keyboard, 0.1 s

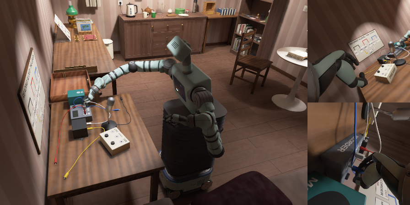R -488 920 1365, -84 46 -29, 29 -6 -95, 0, tips 13 32 89, 15 49 91, 6 38 53. L 100 735 917, -59 76 28, 80 59 9, 15, tips 14 -20 91, 14 -59 92, 5 -37 62. Base. Camera 998, 2 55 83, 100 -4 0

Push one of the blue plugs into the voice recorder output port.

R> a1
